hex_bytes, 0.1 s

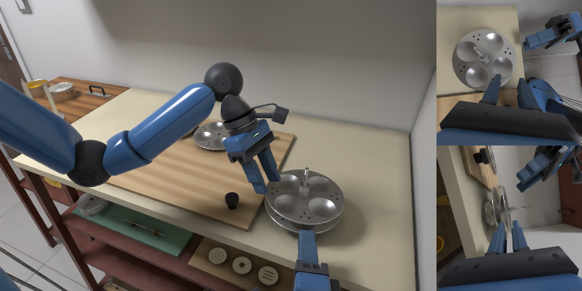R 135 475 352, 19 0 98, 0 -100 0, 17. L 74 422 465, 35 88 -31, -66 0 -75, 37. Base. Camera 550, -4 57 82, 100 7 0

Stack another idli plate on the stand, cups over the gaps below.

800800800800800800D248008008008008008009BF7CB7BF7EE
